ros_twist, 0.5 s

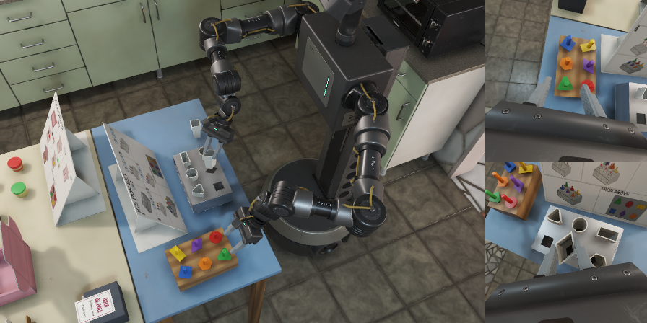R 574 74 180, 47 33 -82, 58 -81 1, 31. L 621 438 186, 59 -1 -81, -3 -100 0, 57. Camera 819 1014 1501, -21 -53 -82, -94 35 2

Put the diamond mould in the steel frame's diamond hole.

right_twist: {linear: {x: 0.001, y: 0.003, z: -0.012}, angular: {x: -0.01, y: 0.00, z: 0.00}}
right_gripper: {position: 0.022}
left_twist: {linear: {x: 0.000, y: 0.000, z: 0.000}, angular: {x: 0.00, y: 0.00, z: 0.00}}
left_gripper: {position: 0.057}
